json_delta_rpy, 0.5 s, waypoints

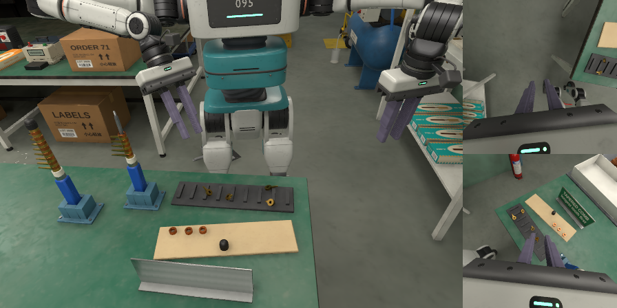R 436 -148 204, 42 34 -84, 63 -78 1, 26. L 457 324 177, -10 -2 -99, 21 -98 0, 26. Base. Camera 1028 -31 590, -79 -3 -62, 1 100 -6

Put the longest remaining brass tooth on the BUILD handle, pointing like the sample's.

{"right": {"position": {"x": 5.4, "y": 157.5, "z": -121.2}, "rotation": {"roll": 7.5, "pitch": -8.5, "yaw": 30.3}}, "left": {"position": {"x": -0.1, "y": -0.1, "z": -0.1}}, "base": {"forward": -0.1, "left": 0.0, "turn_left": 0.0}}
